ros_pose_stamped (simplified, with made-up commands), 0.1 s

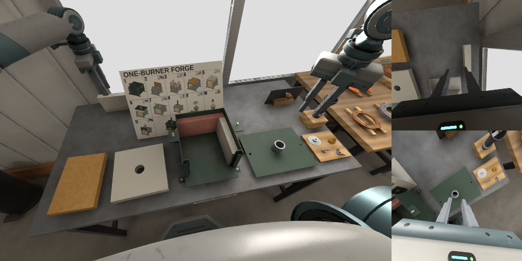R 404 -448 986, 1 1 -100, -67 -74 -1, 29. L 752 275 908, -2 0 -100, 100 5 -2, 41. Base. Camera 128 -15 1347, 59 -11 -80, -19 -98 0
right_pose: {position: {x: 0.4040, y: -0.4478, z: 0.9861}, orientation: {x: -0.934, y: 0.358, z: -0.002, w: 0.004}}
right_gripper: {position: 0.0294}
left_pose: {position: {x: 0.7517, y: 0.2746, z: 0.9081}, orientation: {x: -0.688, y: -0.726, z: 0.007, w: 0.005}}
left_gripper: {position: 0.0406}
base: {forward: 0.0000, left: 0.0000, turn_left: 0.000}

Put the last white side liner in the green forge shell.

right_pose: {position: {x: 0.4039, y: -0.4480, z: 0.9863}, orientation: {x: -0.934, y: 0.357, z: -0.002, w: 0.003}}
left_pose: {position: {x: 0.7940, y: 0.2646, z: 0.8921}, orientation: {x: -0.710, y: -0.704, z: -0.001, w: 0.001}}
base: {forward: -0.0001, left: -0.0001, turn_left: 0.000}
